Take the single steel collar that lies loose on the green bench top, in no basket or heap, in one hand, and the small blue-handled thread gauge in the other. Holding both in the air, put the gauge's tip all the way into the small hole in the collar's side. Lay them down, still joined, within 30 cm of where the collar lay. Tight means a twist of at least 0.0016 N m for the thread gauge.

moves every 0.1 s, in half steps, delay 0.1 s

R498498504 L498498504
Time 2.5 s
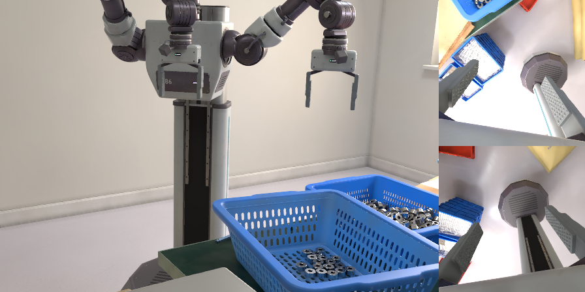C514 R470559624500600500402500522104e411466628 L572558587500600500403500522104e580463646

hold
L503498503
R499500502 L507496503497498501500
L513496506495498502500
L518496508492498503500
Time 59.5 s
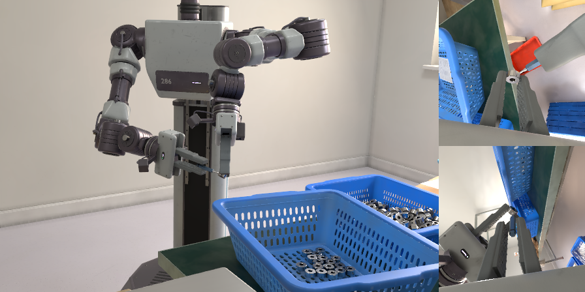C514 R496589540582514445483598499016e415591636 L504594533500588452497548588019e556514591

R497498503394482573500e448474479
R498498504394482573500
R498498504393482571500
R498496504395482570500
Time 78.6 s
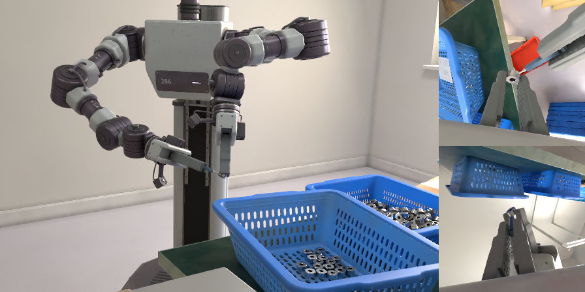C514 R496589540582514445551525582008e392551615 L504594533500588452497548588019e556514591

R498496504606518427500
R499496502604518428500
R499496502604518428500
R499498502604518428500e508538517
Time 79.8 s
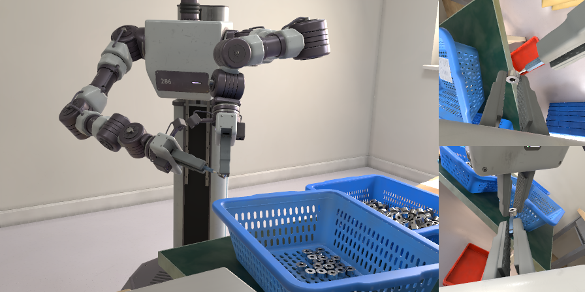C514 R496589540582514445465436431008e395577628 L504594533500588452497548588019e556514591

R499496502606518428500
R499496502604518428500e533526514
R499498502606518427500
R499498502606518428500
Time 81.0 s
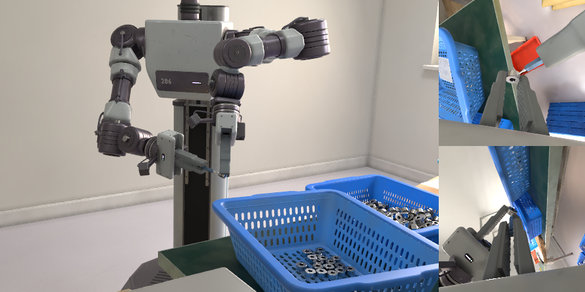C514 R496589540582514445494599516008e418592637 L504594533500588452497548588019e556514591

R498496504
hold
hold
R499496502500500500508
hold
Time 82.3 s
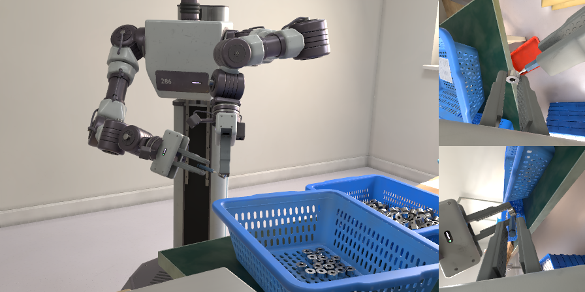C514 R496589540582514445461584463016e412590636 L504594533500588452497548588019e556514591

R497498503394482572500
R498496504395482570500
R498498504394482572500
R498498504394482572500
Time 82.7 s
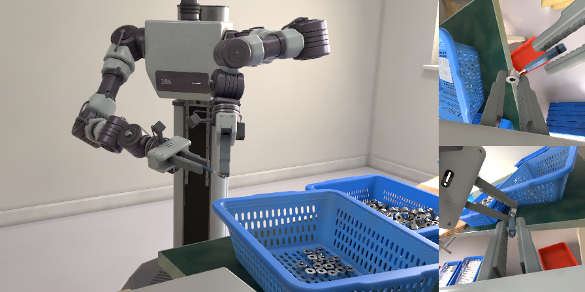C514 R496589540582514445444512418016e403585632 L504594533500588452497548588019e556514591

R497498501392482573500
R497498501393482571500
R499498502394482572500
R500496504394482572500e477456477
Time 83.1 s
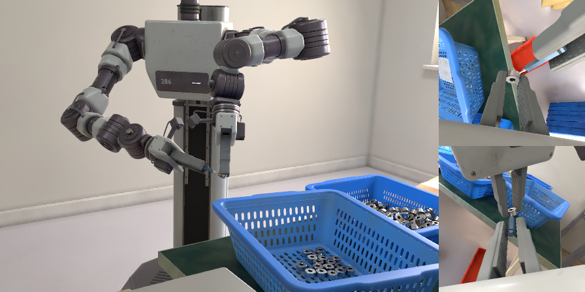C514 R496589540582514445468431435016e396579628 L504594533500588452497548588019e556514591

R498496504393482571500
R497498503393482571500
R499498502393482571500
R499498502394484572500
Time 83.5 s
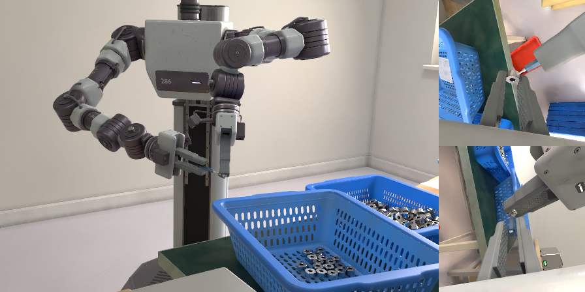C514 R496589540582514445517401501016e392570624 L504594533500588452497548588019e556514591

R499498502394484573500
R498498504394482572500e500454474
R498498504394482572500
R499498502394482572500
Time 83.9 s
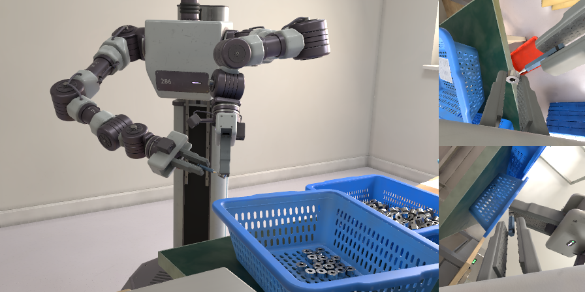C514 R496589540582514445553447566016e390562620 L504594533500588452497548588019e556514591

R499498502394482572500
R499498502394482572500
R498498504393482571500
R500496504395482570500e520456480
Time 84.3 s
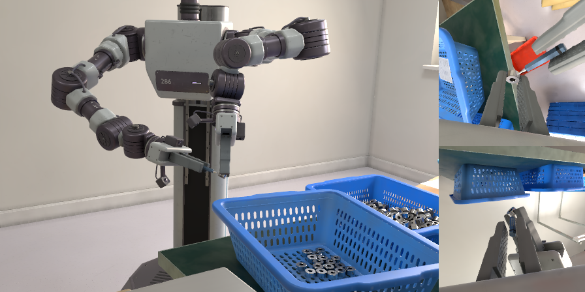C514 R496589540582514445552522583016e391553616 L504594533500588452497548588019e556514591

R498498504394482572500
R499496502394482572500
R499498502400482568500
R499496502435488544500
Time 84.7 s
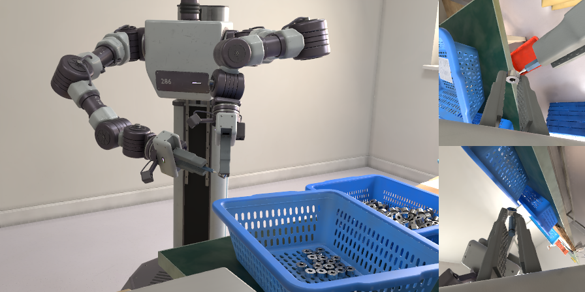C514 R496589540582514445508593535016e395544612 L504594533500588452497548588019e556514591

R499498502473496517500
hold
R498498504
hold
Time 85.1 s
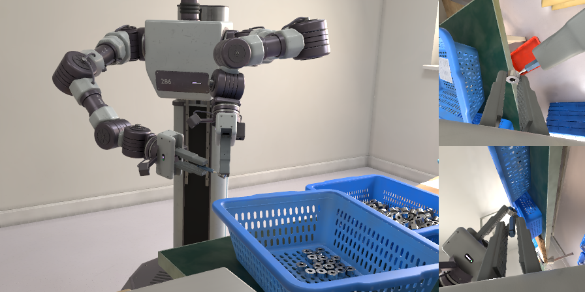C514 R496589540582513445494599515016e397542611 L504594533500588452497548588019e556514591

R498498504502500501492
hold
R499496502500500500500
hold
hold
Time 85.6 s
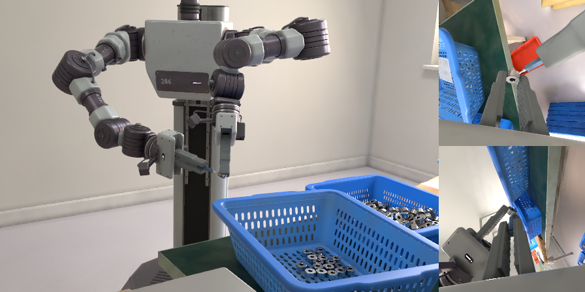C514 R496589540582514445494598516008e397541611 L504594533500588452497548588019e556514591

hold
R499498502522504484500
R499498502560510458500
R498498504591516437500e486536511
R498498504603518429500
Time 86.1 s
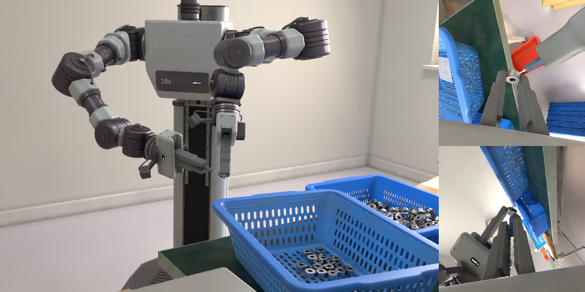C514 R496589540582514445501597526008e396544612 L504594533500588452497548588019e556514591

R498498504606518428500
R499498502606518428500
R499498502606518427500
R499498502606518428500
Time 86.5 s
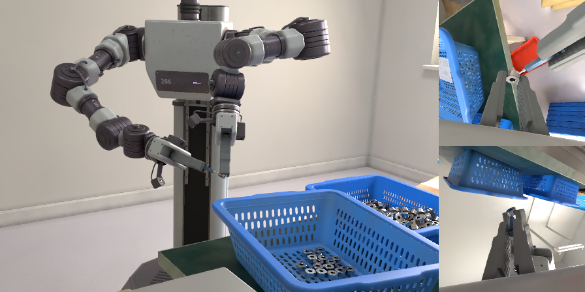C514 R496589540582514445548536580008e392551615 L504594533500588452497548588019e556514591

R498498504606518428500
R498496504604518428500
R499496502604518428500
R499496502606518428500e508538517
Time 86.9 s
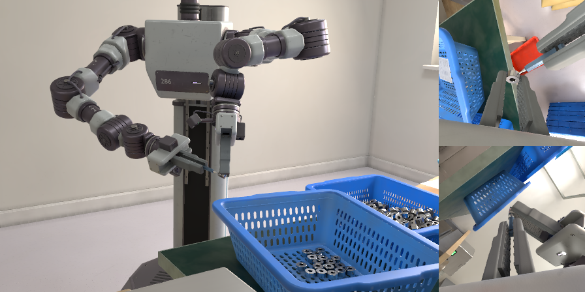C514 R496589540582514445554449567008e390561619 L504594533500588452497548588019e556514591

R499498502606518428500
R499498502604518428500
R499498502606518427500
R499498502606518428500
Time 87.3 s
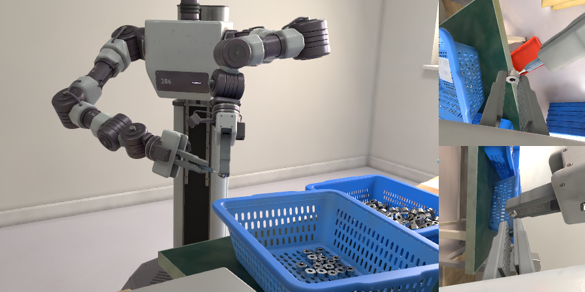C514 R496589540582514445519402504008e391569624 L504594533500588452497548588019e556514591

R499496502606518428500
R499498502606518428500e523534517
R499496502604518428500
R499498502604518428500
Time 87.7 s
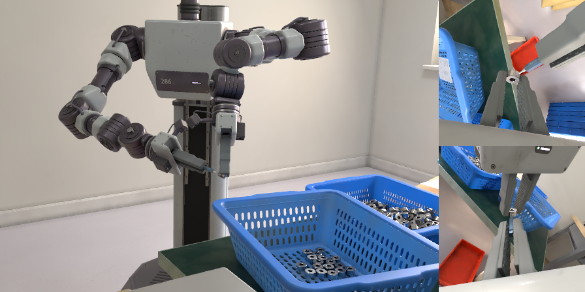C514 R496589540582514445476421443008e395577628 L504594533500588452497548588019e556514591

R499496502606518428500
R498498504606518428500
R499498502605518430500
R499498502606518428500
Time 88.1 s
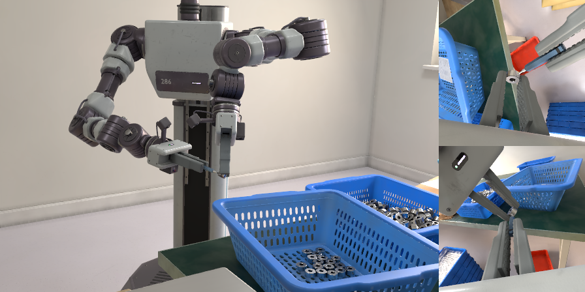C514 R496589540582514445443508418008e402584632 L504594533500588452497548588019e556514591

R499496502606518428500e539518511
R499496502604518428500
R499496502604518428500
R499498502605518426500
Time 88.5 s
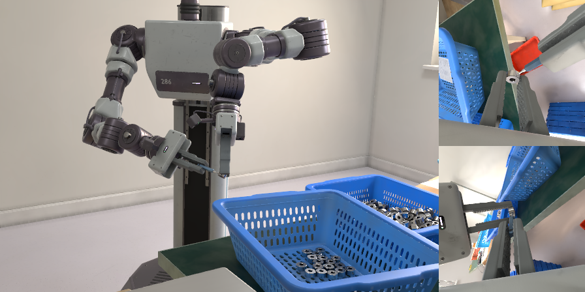C514 R496589540582514445459582460008e410589635 L504594533500588452497548588019e556514591

R499498502582514442500
R498498504544508469500
hold
hold
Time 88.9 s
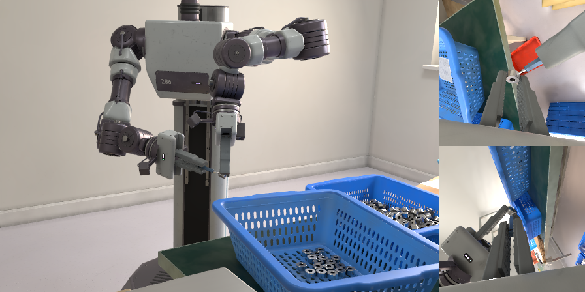C514 R496589540582514445493599514008e418592637 L504594533500588452497548588019e556514591

R499496502
hold
hold
R499496502500500500508
hold
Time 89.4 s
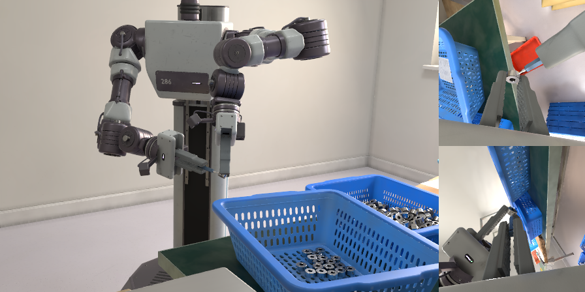C514 R496589540582514445494599516008e418592637 L504594533500588452497548588019e556514591

hold
R498500504
R498498504478496515500
R498498504438490541500
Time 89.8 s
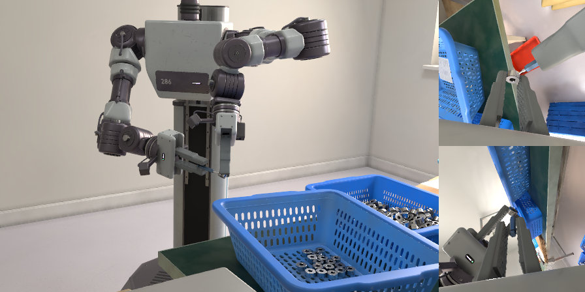C514 R496589540582514445494599515016e418592637 L504594533500588452497548588019e556514591

R497496501407484562500
R497498503395482570500
R497498503394482572500
R498500504394482572500e453472482
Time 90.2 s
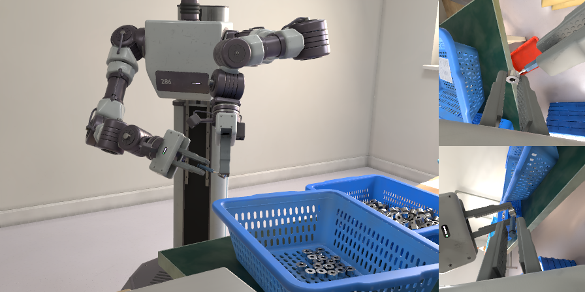C514 R496589540582514445457578454016e411589635 L504594533500588452497548588019e556514591

R499498502394482572500
R498496504394482572500
R498496504393482571500
R498498504394482572500
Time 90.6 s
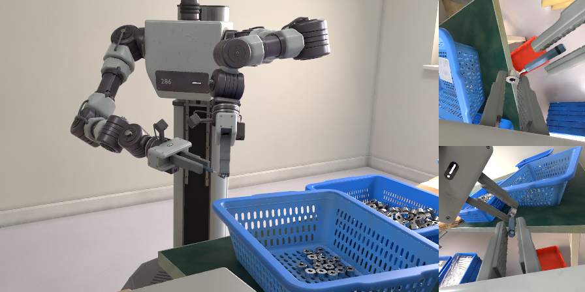C514 R496589540582514445444500417016e402584631 L504594533500588452497548588019e556514591

R499498502394482572500
R499498502394482572500
R499498502393482571500e476458476
R498498504393482571500
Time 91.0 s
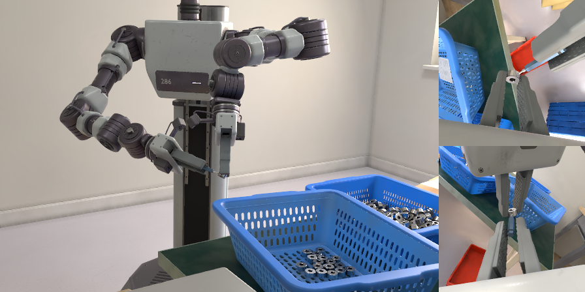C514 R496589540582514445474423442016e396578628 L504594533500588452497548588019e556514591

R498498504395482570500
R498498504394482572500
R499496502394482572500
R499498502394482572500
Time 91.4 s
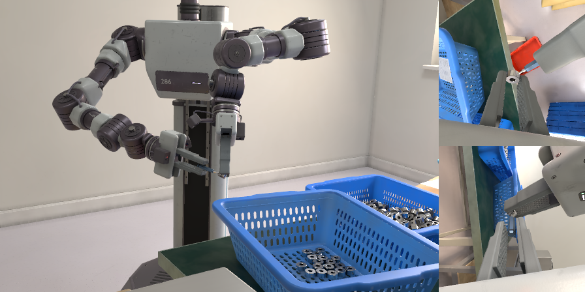C514 R496589540582514445517402501016e392569623 L504594533500588452497548588019e556514591

R498498504393482571500
R498498504394482572500e501456478
R498498504394482572500
R499496502393482571500
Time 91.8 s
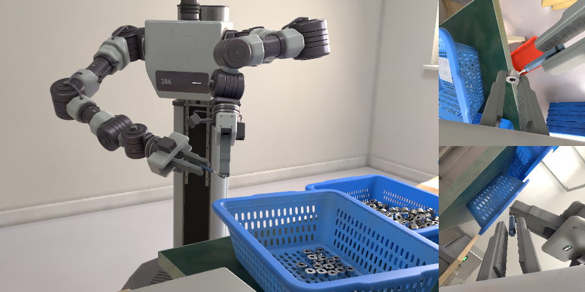C514 R496589540582514445553447566016e390561619 L504594533500588452497548588019e556514591

R499500502393482571500e514458478
R499498502394482572500
R499498502395482570500
R498498504394482572500
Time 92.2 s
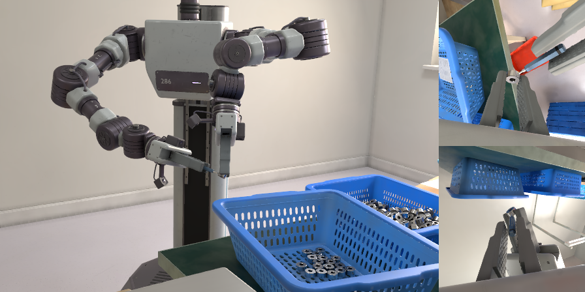C514 R496589540582514445545543578016e392552615 L504594533500588452497548588019e556514591

R498498504394482572500
R499496502395482570500
R499498502417486555500e525470487
R501498503454492530500
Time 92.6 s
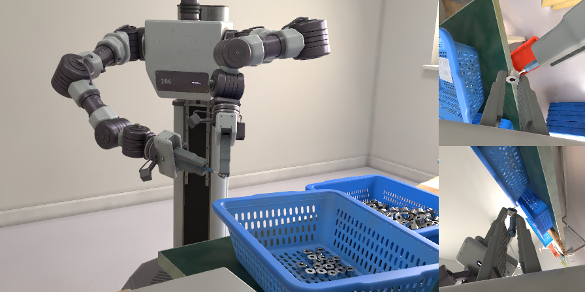C514 R496589540582514445508593535016e396544612 L504594533500588452497548588019e556514591

hold
R498498504
hold
R497498503500502500492
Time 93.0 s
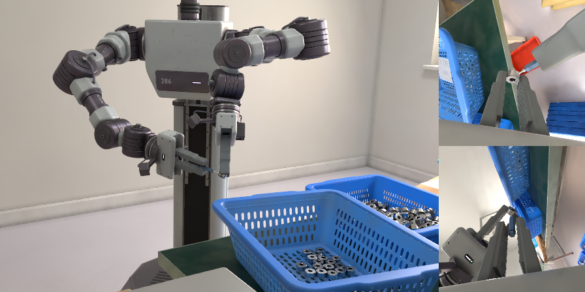C514 R496589540583514445494599516016e398541611 L504594533500588452497548588019e556514591

hold
R499498502500500500500
hold
R499498502507500494500
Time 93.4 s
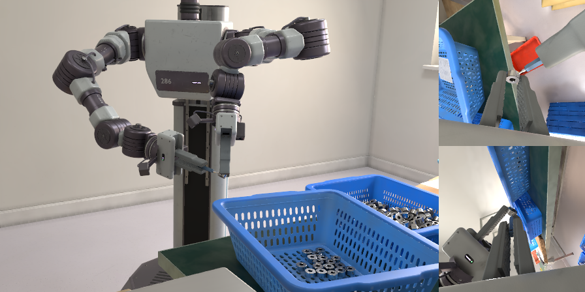C514 R496589540582514445494599516008e397541611 L504594533500588452497548588019e556514591

R498498504541506472500
R498496504578514447500
R498496504600518432500
R498496504606518428500
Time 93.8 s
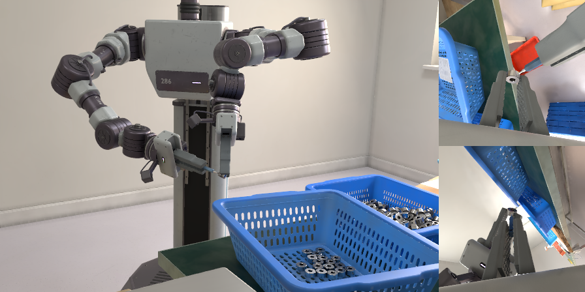C514 R496589540582514445518586549008e395544612 L504594533500588452497548588019e556514591

R499498502606518427500e488542517
R499498502606518427500
R499498502606518428500
R498496504604518428500
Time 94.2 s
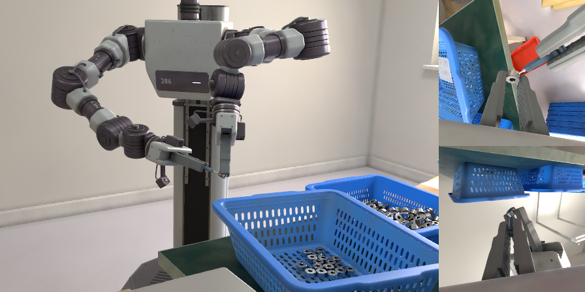C514 R496589540582514445554513583008e392552615 L504594533500588452497548588019e556514591

R498496504604518428500
R499496502606518428500
R499498502603518429500
R499498502606518428500
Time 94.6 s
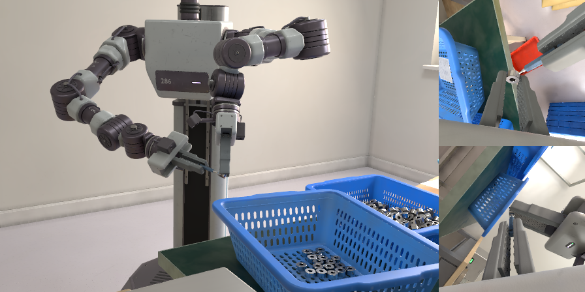C514 R496589540582514445552440562008e390562620 L504594533500588452497548588019e556514591

R499498502606518427500e512538516
R499496502606518428500
R499496502606518428500
R499496502606518427500
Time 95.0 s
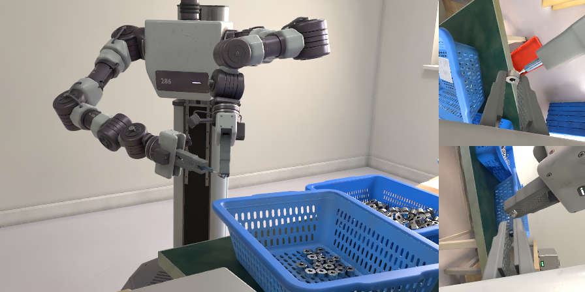C514 R496589540582515445508401485008e392570624 L504594533500588452497548588019e556514591

R499498502606518427500
R499498502606518428500
R499498502603518429500
R499498502603518429500
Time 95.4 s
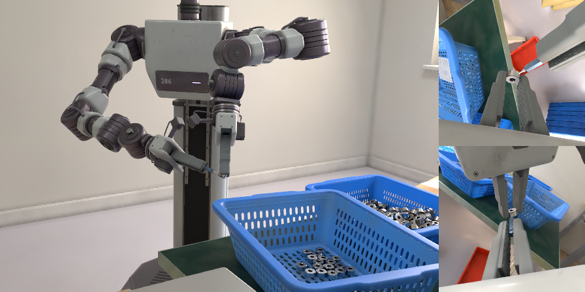C514 R496589540582514445460446426008e396578628 L504594533500588452497548588019e556514591

R499498502605518430500
R499498502606518428500e534524513
R499498502604518428500
R499498502606518428500
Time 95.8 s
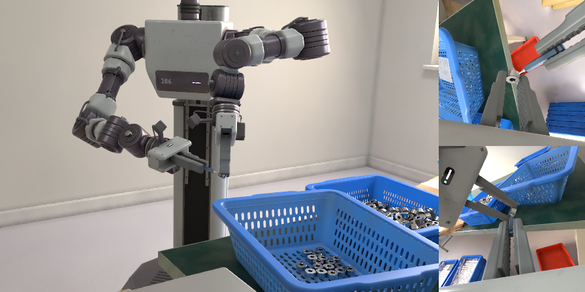C514 R496589540582514445443530423008e403585632 L504594533500588452497548588019e556514591

R499496502606518428500
R499496502606518428500
R499496502604518428500
R499498502597516433500
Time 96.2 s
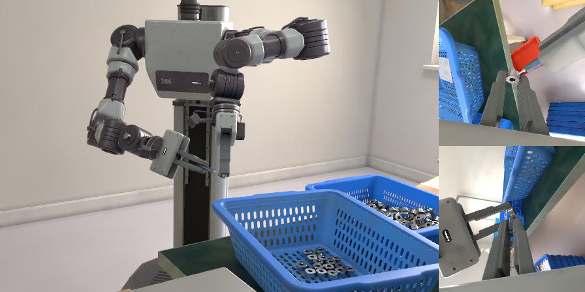C514 R496589540582514445469592478008e412590635 L504594533500588452497548588019e556514591

R499498502564510454500
R498498504526504481500
R498496504
hold
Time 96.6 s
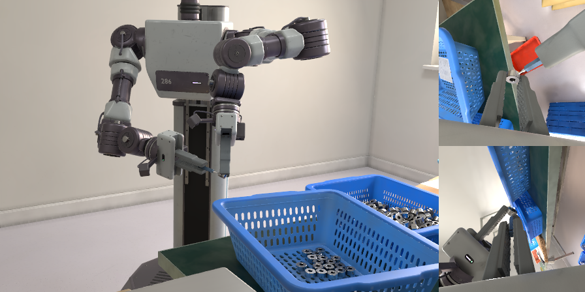C514 R496589540583514445495598517008e418591637 L504594533500588452497548588019e556514591

hold
hold
R499498502500500500508
hold
hold
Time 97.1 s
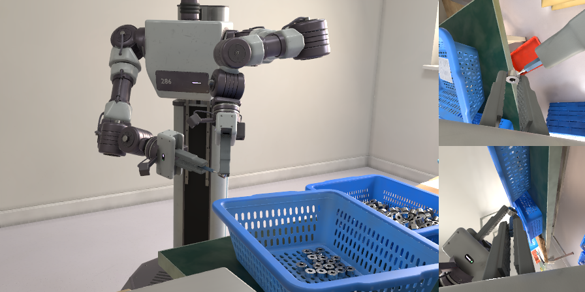C514 R496589540582514445494599516008e418591637 L504594533500588452497548588019e556514591

hold
R498496504491500505500
R498496504458494527500
R498498504420486552500
